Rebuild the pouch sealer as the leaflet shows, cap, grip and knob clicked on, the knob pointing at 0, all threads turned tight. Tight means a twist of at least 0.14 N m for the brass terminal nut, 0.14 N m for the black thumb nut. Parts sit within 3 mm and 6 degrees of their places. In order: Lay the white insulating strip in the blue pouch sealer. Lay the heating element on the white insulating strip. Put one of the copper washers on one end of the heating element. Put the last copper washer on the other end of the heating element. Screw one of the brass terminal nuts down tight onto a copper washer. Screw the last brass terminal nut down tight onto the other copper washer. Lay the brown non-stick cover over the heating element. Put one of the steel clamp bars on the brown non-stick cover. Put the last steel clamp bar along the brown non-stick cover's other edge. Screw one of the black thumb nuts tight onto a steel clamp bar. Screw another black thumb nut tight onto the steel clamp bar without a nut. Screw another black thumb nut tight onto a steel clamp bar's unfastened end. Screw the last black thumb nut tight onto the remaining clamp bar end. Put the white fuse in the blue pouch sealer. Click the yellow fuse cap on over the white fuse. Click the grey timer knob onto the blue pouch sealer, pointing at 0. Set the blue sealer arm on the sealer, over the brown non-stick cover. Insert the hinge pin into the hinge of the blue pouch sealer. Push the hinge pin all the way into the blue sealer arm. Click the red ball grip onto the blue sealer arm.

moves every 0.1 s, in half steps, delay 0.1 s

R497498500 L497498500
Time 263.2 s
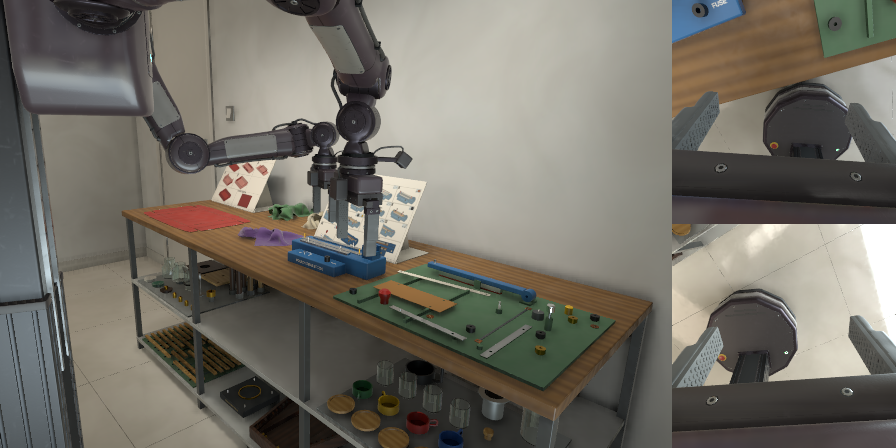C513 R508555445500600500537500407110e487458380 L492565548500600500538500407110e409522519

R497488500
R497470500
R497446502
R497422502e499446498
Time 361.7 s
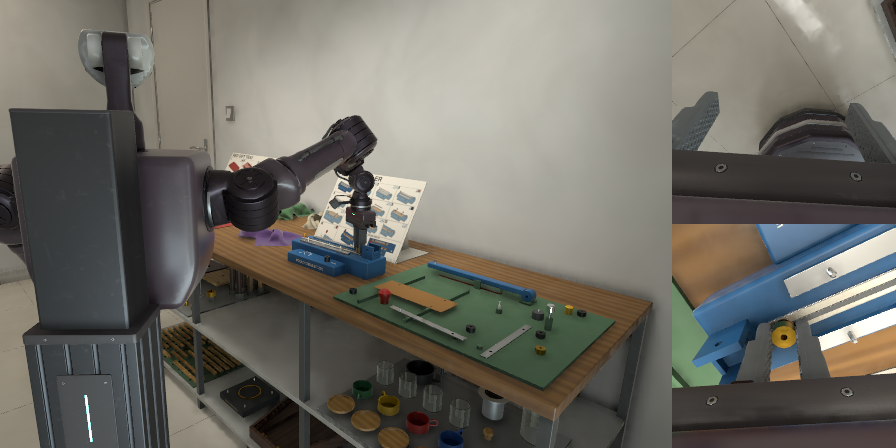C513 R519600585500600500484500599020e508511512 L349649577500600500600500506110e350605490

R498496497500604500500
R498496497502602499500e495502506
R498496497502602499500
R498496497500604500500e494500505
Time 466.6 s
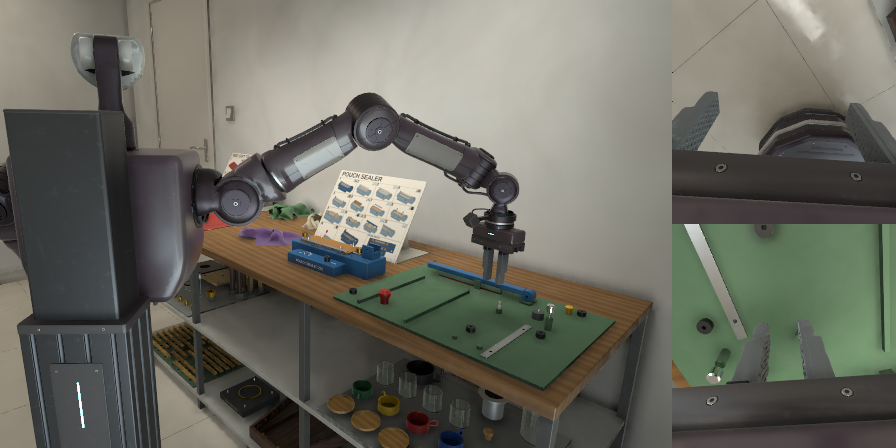C513 R596591492500600500442500581025e517503474 L341649585500600500600500506110e342605498

R556510437499476498500
R537518453499484498500
R518524474502492499500
R506520491
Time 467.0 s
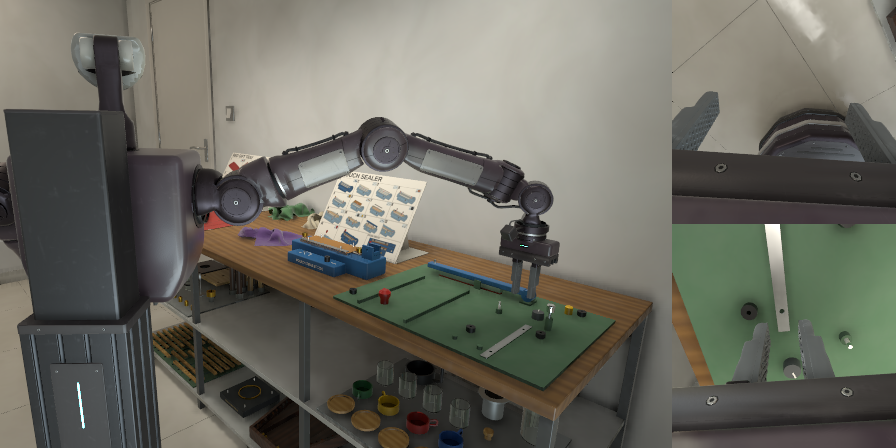C513 R605595482499600500432500573025e521512475 L341649585500600500600500506110e342605498

hold
R497500500
hold
hold
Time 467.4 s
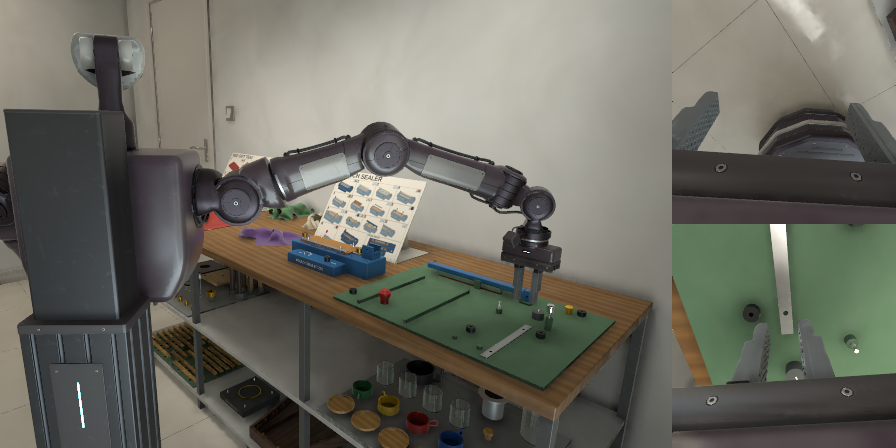C513 R605596482500600500432500573025e521513474 L341649585500600500600500506110e342605498

R491508491500500500506
R484520485
R474530477
R467538472
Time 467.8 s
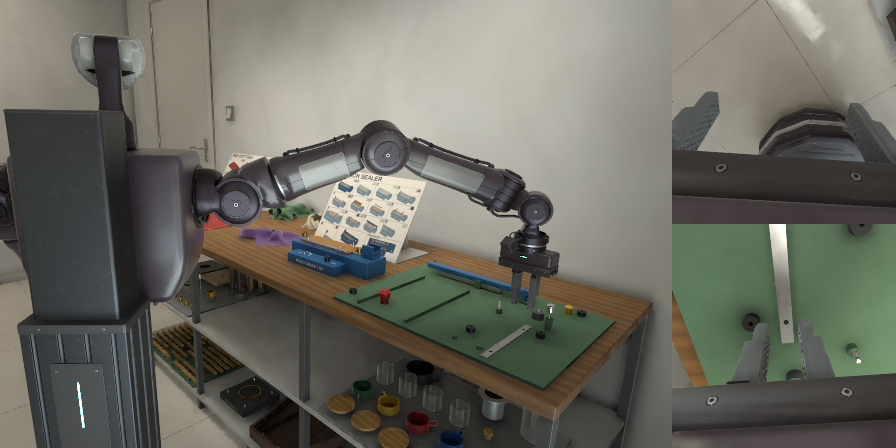C513 R602601480500600500431500573031e521512471 L341649585500600500600500506110e342605498

R468546474
R474550477
R484544485
R492536493499500498500
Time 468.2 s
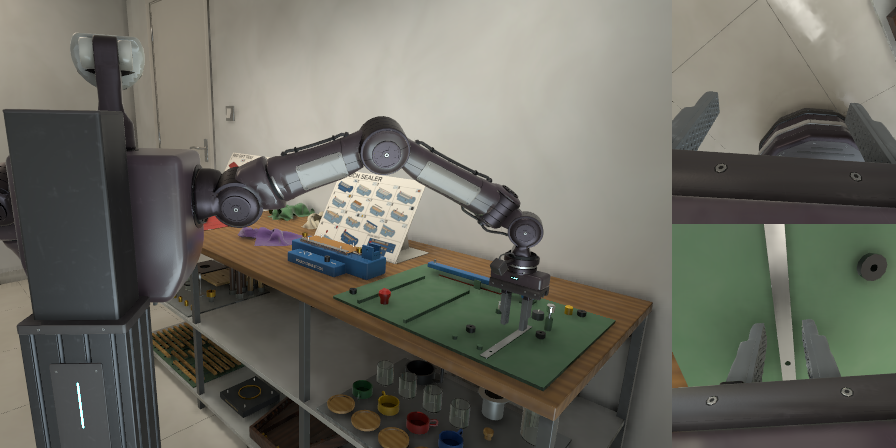C513 R597611475500600500432500573031e521512466 L341649585500600500600500506110e342605498

R496526498
R499520498
hold
hold
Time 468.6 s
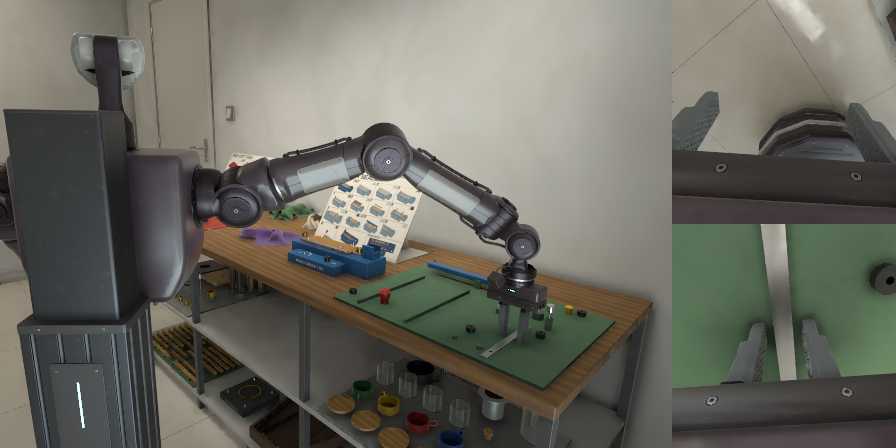C513 R597616475500600500432501573030e522514466 L341649585500600500600500506110e342605498

R499500498
hold
R497500500500500500494
hold
R499500498500500500494
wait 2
R498500497500500500494
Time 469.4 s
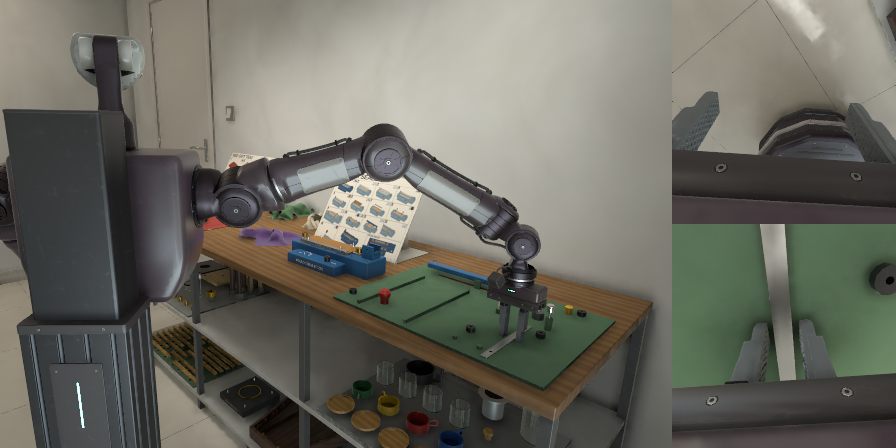C513 R597616475500600500431500573025e522515466 L341649585500600500600500506110e342605498

hold
R499500496500500500494
hold
R499500498499500498494
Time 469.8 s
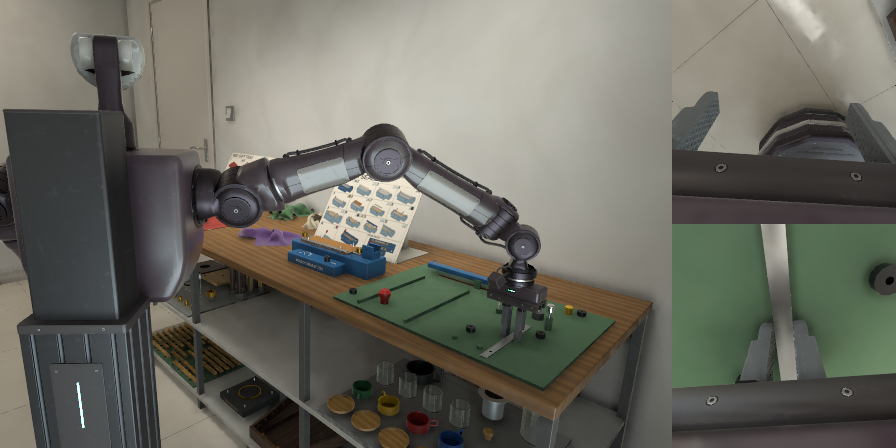C513 R597616475500600500431500573016e522515466 L341649585500600500600500506110e342605498

hold
hold
hold
hold
R499482498
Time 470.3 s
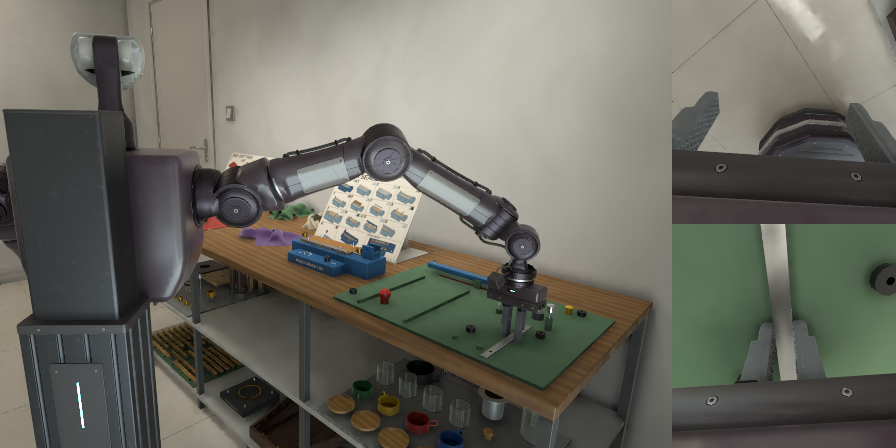C513 R597616475500600499431501573016e522514466 L341649585500600500600500506110e342605498

R497462500
R484448509500496500500
R468448524501488502500
R447460543501480502500
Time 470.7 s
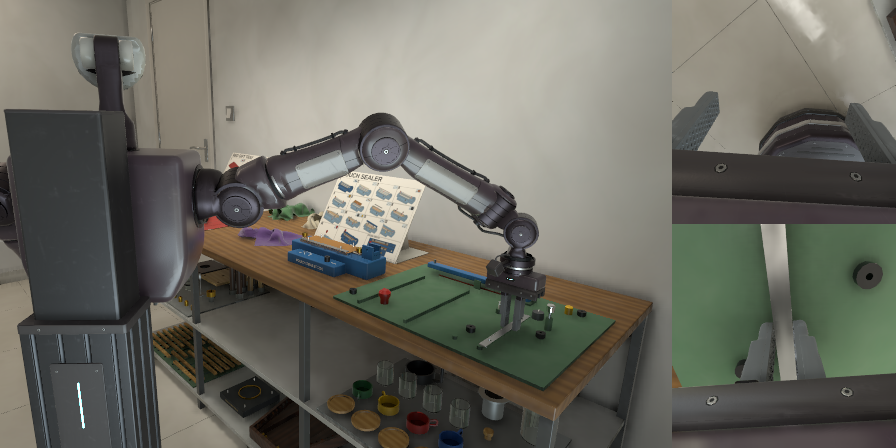C513 R594607478500600500428501570016e518506466 L341649585500600500600500506110e342605498

R431476558500472500500
R424484565500470500500
R422484567501470502500
R423484564501468502500
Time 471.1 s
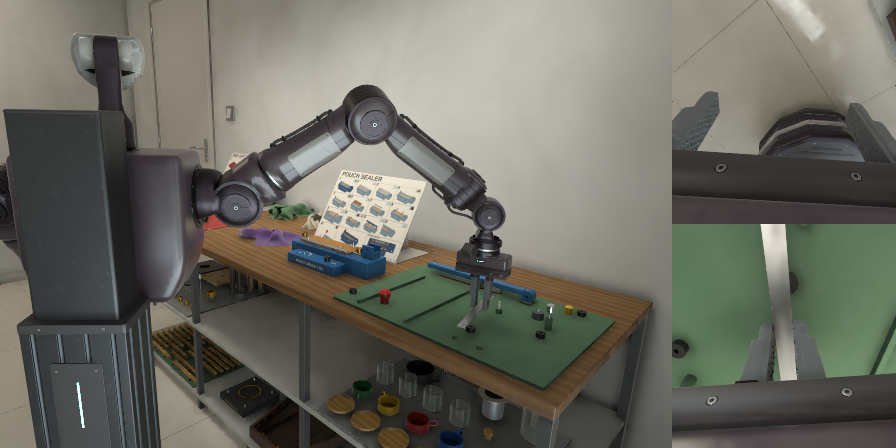C513 R578603492500600500415501553016e512495466 L341649585500600500600500506110e342605498

R423484564500468500500
R421484565500470500500
R421484565501470502500
R422484567501468502500
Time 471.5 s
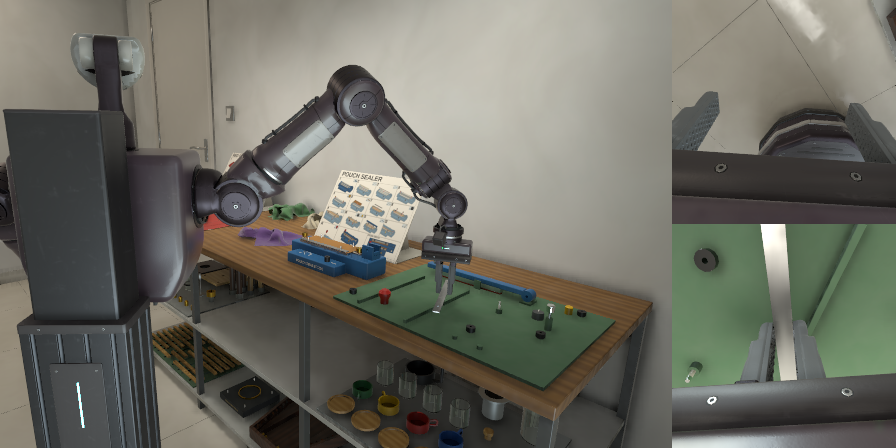C513 R561600506501600500405501531016e505487468 L341649585500600500600500506110e342605498

R424484565501468502500e485484511
R423484564500470500500e498498497
R421484565500470500500e512512486
R421484565501468502500e520522490
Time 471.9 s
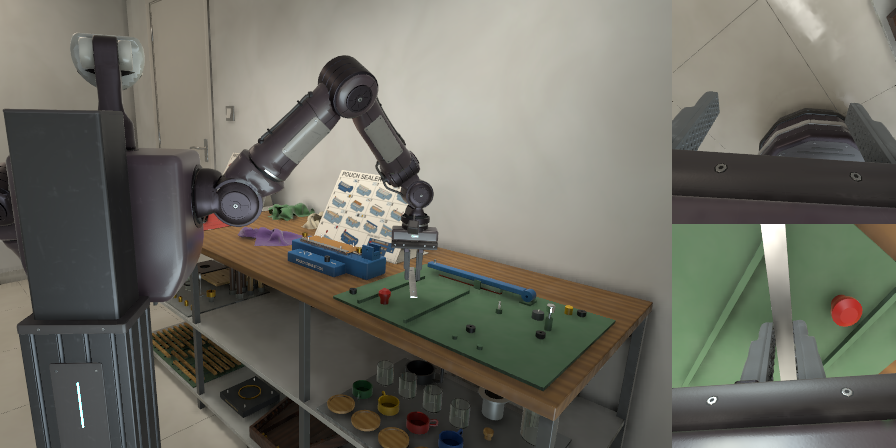C513 R544597520501600500400501507016e504486467 L341649585500600500600500506110e342605498

R424484565501468502500e514514509
R424484565500470500500e514514522
R423486564500470500500e514516527
R431486555500474500500e510510530
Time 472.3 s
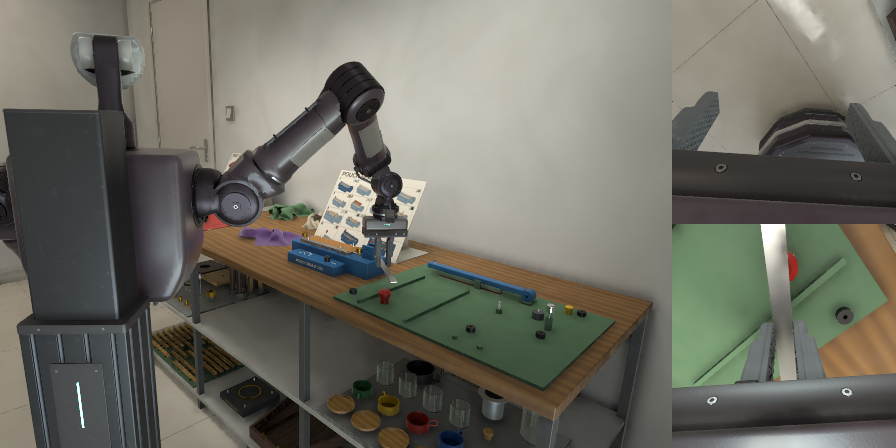C513 R527594535500600500401500483016e507489469 L341649585500600500600500506110e342605498

R443488547500478500500
R456490535501482502500
R469494522501488502500
R484496509
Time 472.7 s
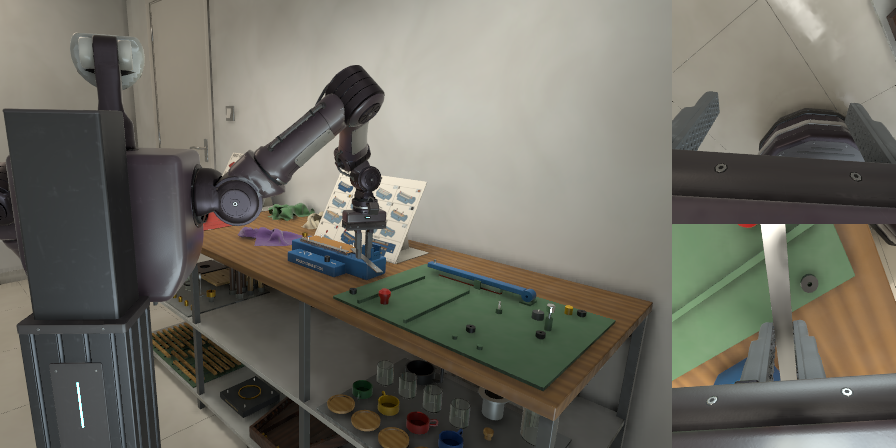C513 R517592543500600500405500470016e507489474 L341649585500600500600500506110e342605498

R494496502500498500500
hold
hold
B501500500
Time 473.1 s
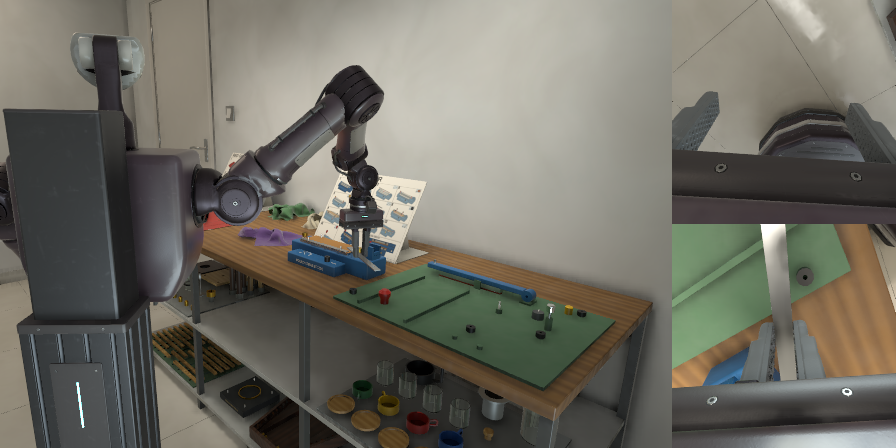C513 R517592544500600500405500469016e507489475 L341649585500600500600500506110e342605498

B508501500
B519503501
B531504501
B539505501
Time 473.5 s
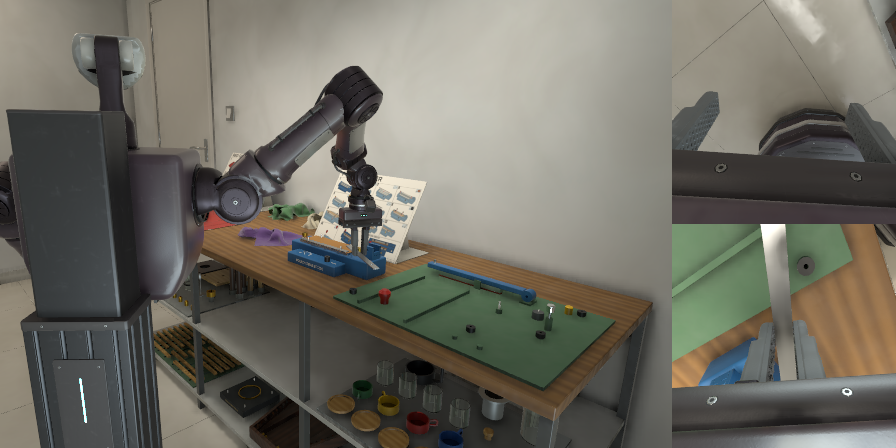C513 R515592551500600500405500469016e505489483 L339648592500600500600500506110e341605506

R498500501 B540505501
B534505501
B523503501
hold
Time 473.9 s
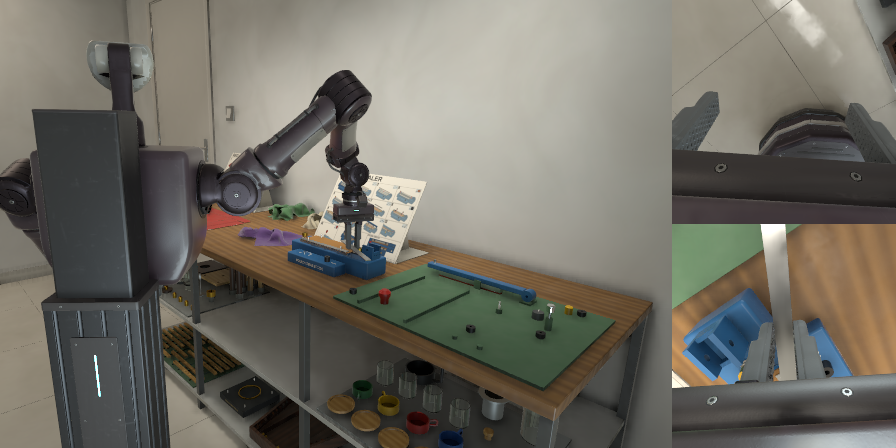C513 R512592567500600499405500469016e502489497 L336649607500600499600500507110e338605520

hold
hold
hold
hold
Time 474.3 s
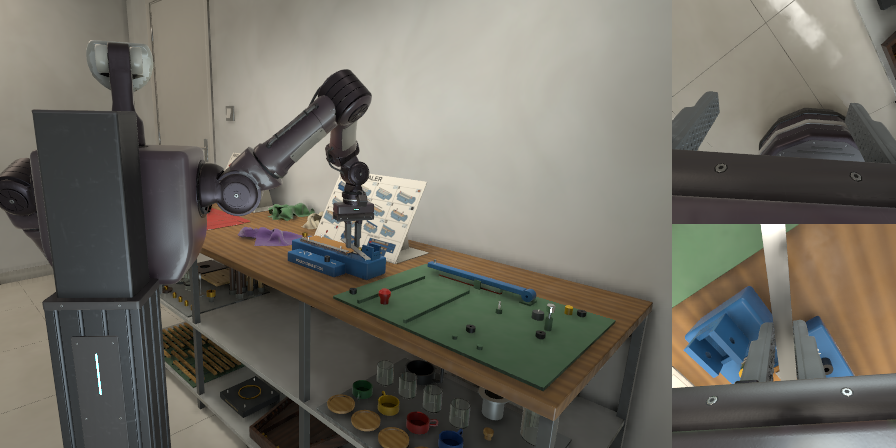C513 R512592566500600500405500469016e502489497 L336648606500600500600500507110e338605520

hold
hold
hold
hold
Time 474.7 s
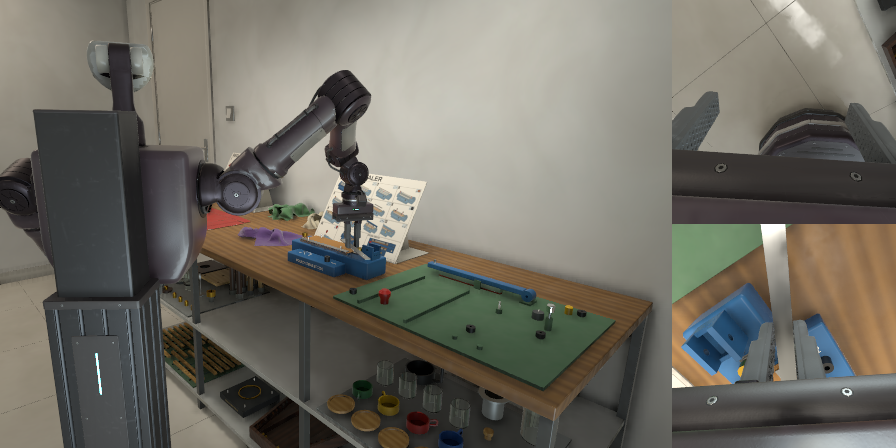C513 R512592566500600500405500469016e502489497 L336649607500600500600500507110e338605520

hold
R493496515500496500500
R489494533500490500500
R485490551500484500500
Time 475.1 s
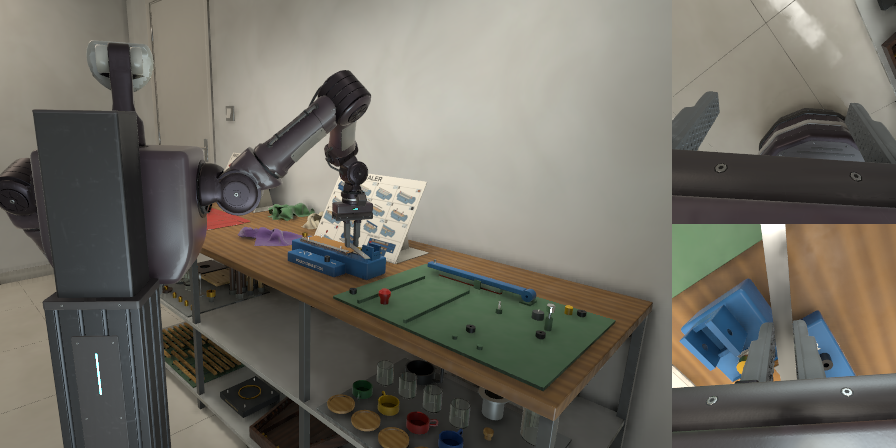C513 R511592571500600500407500464016e502489501 L336649607500600500600500507110e338605520

R481488569502480499500
R476486582502476499500e485506578
R473484592500474500500e482512585
R472484594500474500500e476518586
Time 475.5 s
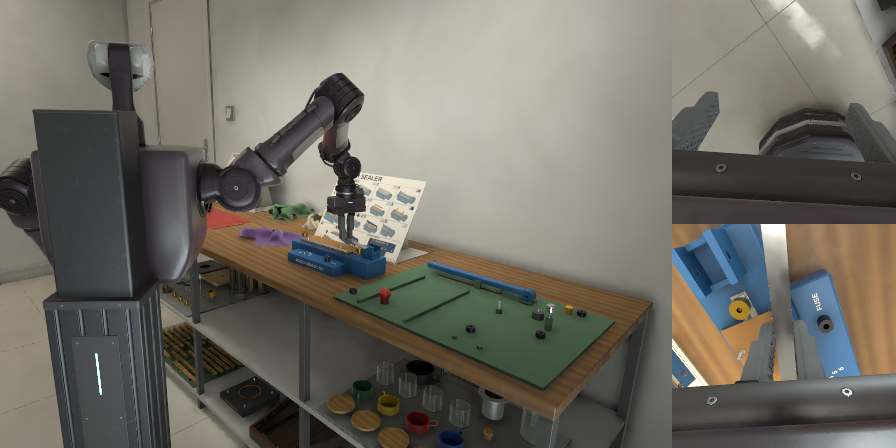C513 R505589590500600499415500447016e498490516 L336649607500600500600500507110e338605520

R472486594503474500500e475524585
R471488593503474500500e474532583
R473492589502474499500e471538586
R479516570500478500500e474542573
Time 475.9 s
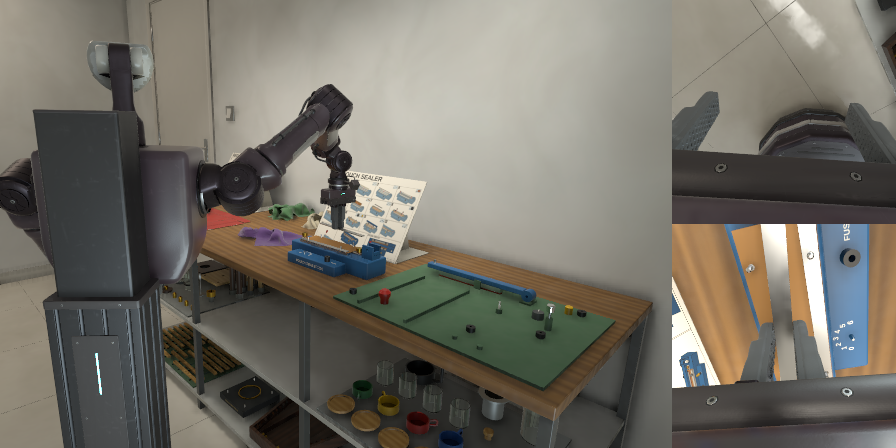C513 R500587608500600500425500433016e493496534 L336649607500600500600500507110e338605520

R484536549501486502500
R492538523503492500500
R496526505
R499512498
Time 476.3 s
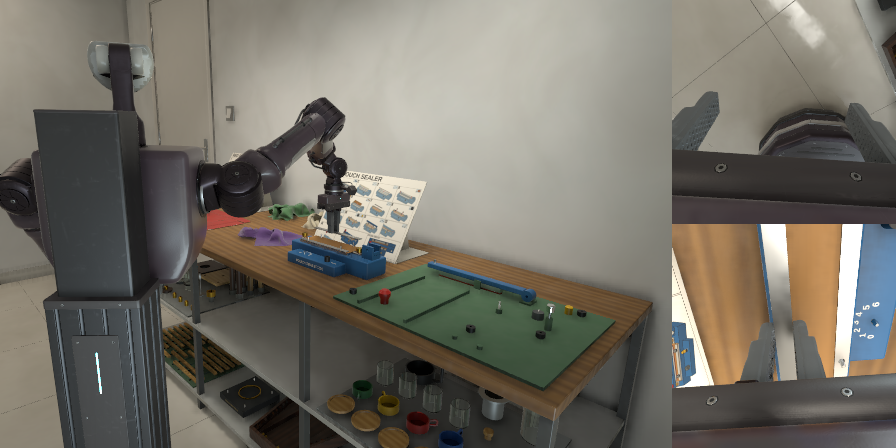C513 R498595616500600500431500428016e490501541 L336649607500600500600500507110e338605520

hold
hold
R499500496
R499502496500502497500
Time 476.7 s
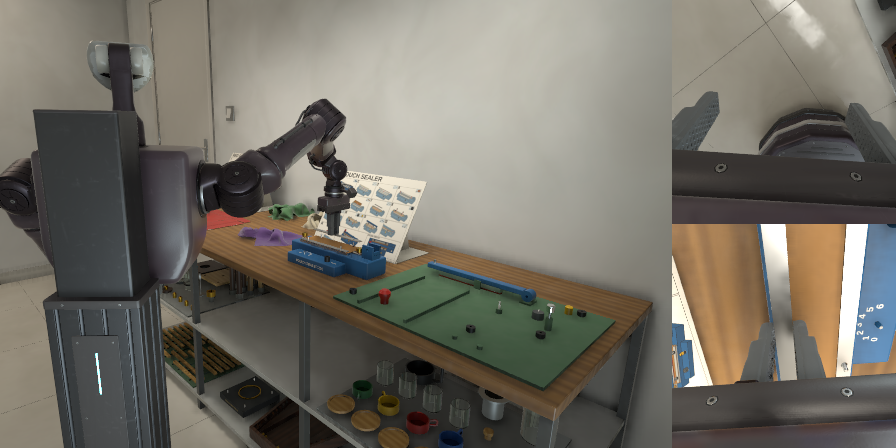C513 R498596616500600501430500428016e491502541 L336649607500600500600500507110e338605520

R499506496
R498508497
R499512498
R499512498
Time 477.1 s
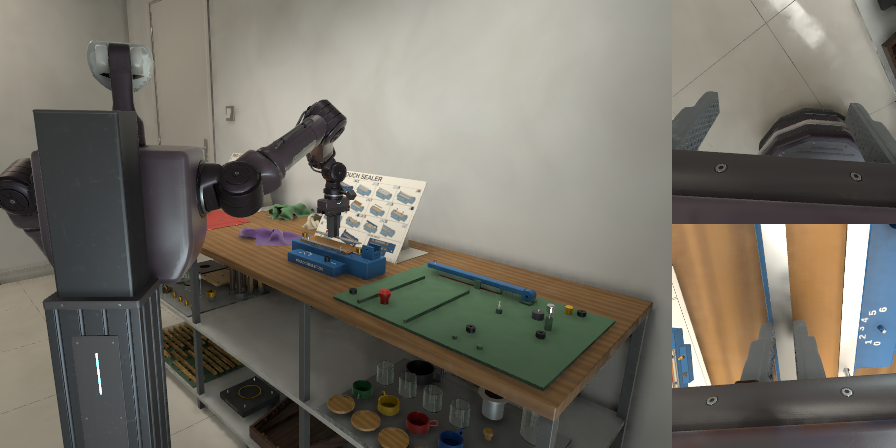C513 R498598615501600501430501429016e491502541 L336649607500600500600500507110e338605520

R499514498
R498514497
R498508497
hold
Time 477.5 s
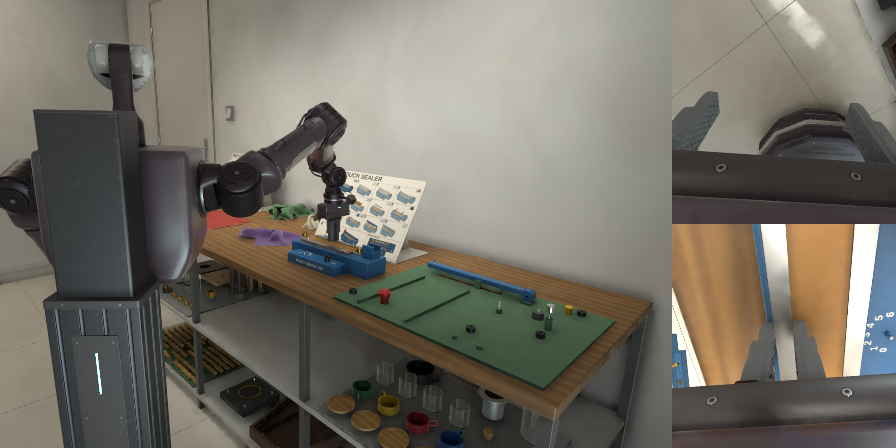C513 R498601616501600501430501429016e491504542 L336649607500600500600500507110e338605520

hold
R499500498500500500510
R500500497500500500509
hold
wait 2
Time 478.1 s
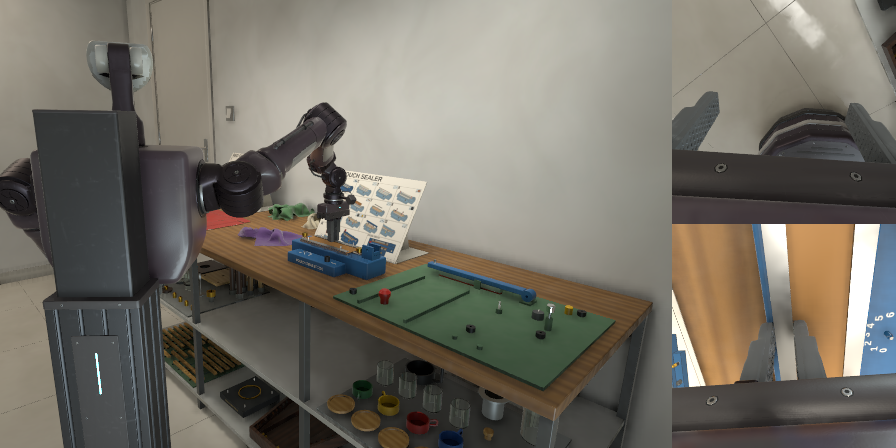C513 R498601616501600501430501429024e491504542 L336649607500600500600500507110e338605520

R496500495
R496490495
R498472497
R500450497
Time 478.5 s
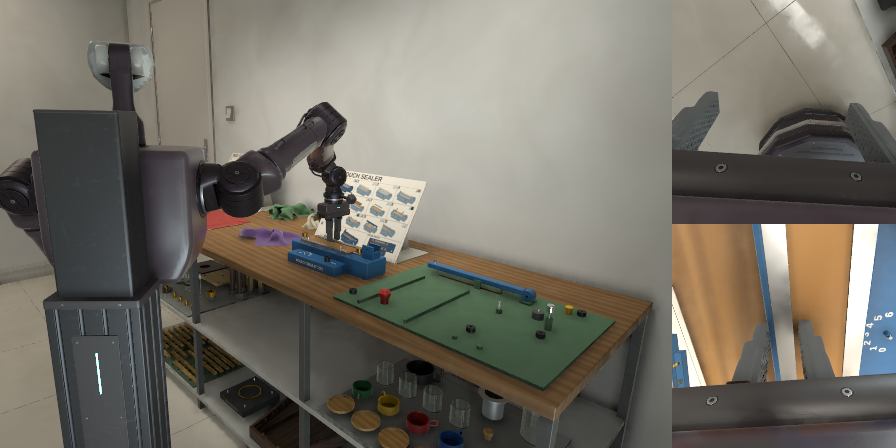C513 R498598616501600501430501429025e491503542 L336649607500600500600500507110e338605520

R501430494
R511420485502498499500e495474484
R530416470e508480474
R552430452500496500500e517484465
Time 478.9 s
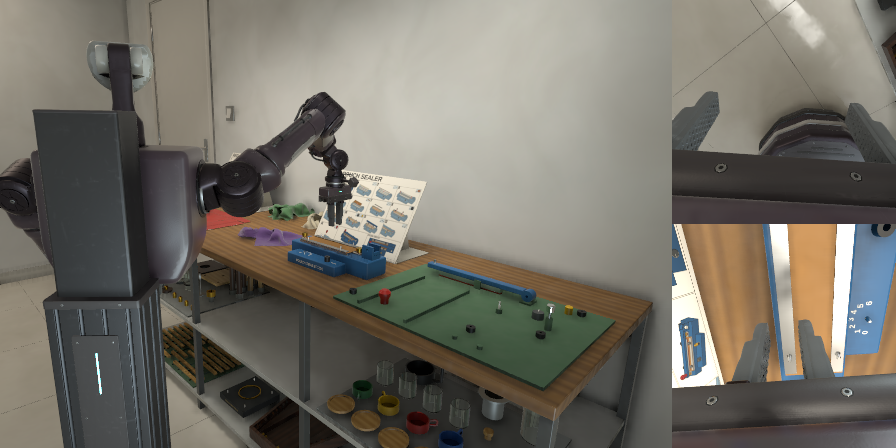C513 R502583613501600502431502428025e491497536 L336649607500600500600500507110e338605520

R567458439498494501500e522486459
R575486430497494500500e525492457
R579506428499494498500e530500456
R579516428500494500500
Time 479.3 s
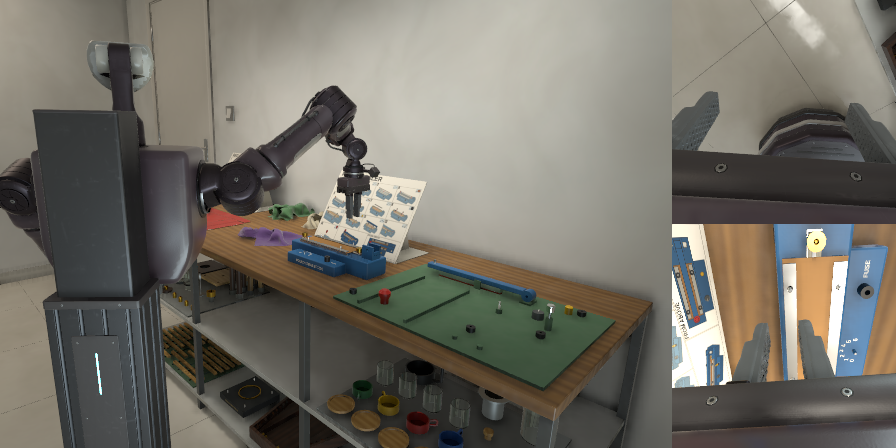C513 R518578599501600501434501425025e498495524 L336649607500600500600500507110e338605520

R579520428498494501500
R578520431499494498500
R578520431499496498500
R577520429499496498500
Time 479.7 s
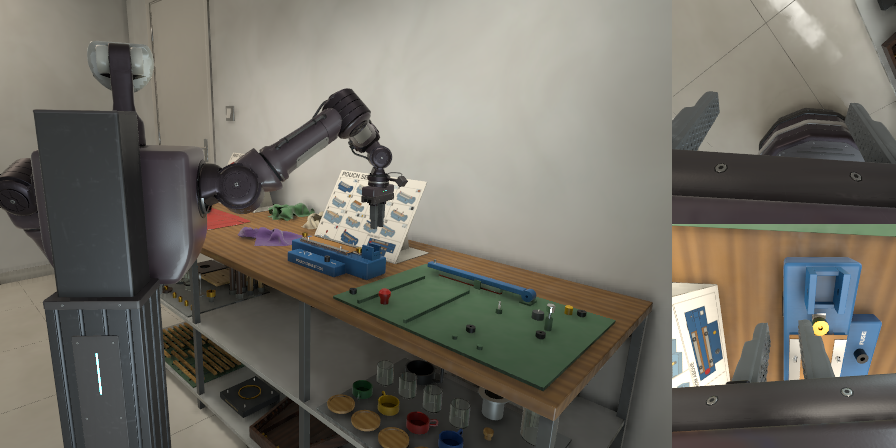C513 R536583584500600501437501422025e505497515 L336649607500600500600500507110e338605520

R579520428499494498500
R579520428499494498500
R577520429500494500500
R577520429500494500500
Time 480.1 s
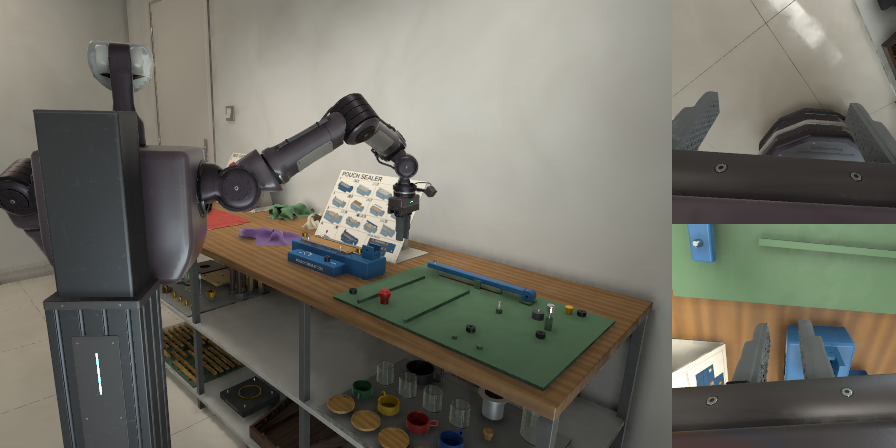C513 R554588569500600501441501419025e509500508 L336649607500600500600500507110e338605520

R579518428499494498500
R577520429499494498500e505510506
R577520429499494498500e500506517
R578518431499494498500e501510519
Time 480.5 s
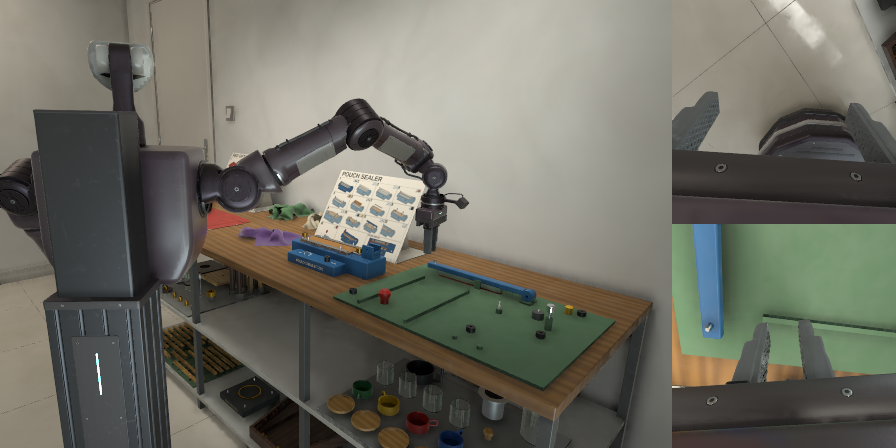C513 R572593554500600500445500417025e510503508 L336649607500600500600500507110e338605520

R578518431500496500500e507522517
R572518433500496500500e512530513
R564516438500494500500e514536509
R551512451e515536507
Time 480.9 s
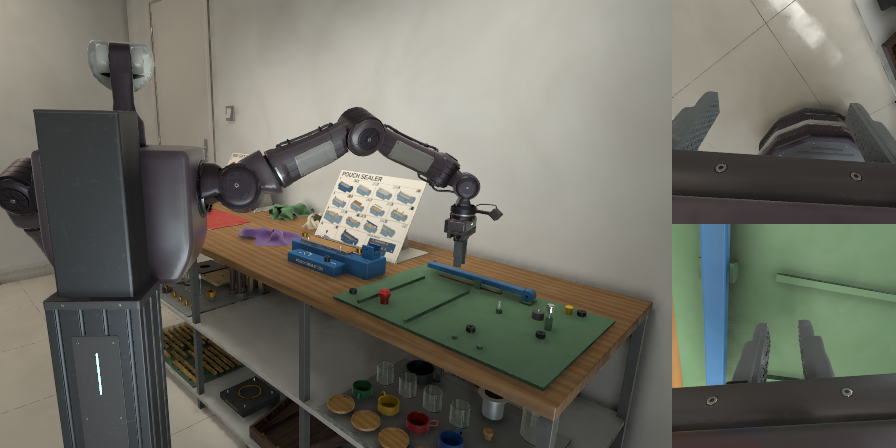C513 R589598540499600499448499414025e513508511 L336649607500600500600500507110e338605520

R537508466500498497500e511530505
R520504480e507520502
R506500491e504510502
R499498496
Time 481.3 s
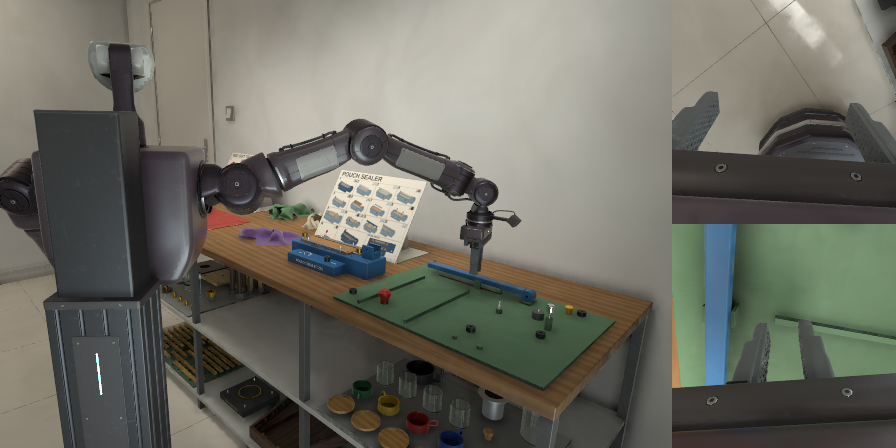C513 R594599536500600500449500414025e514512511 L336649607500600500600500507110e338605520

R498498497500500500500
hold
hold
B498497500
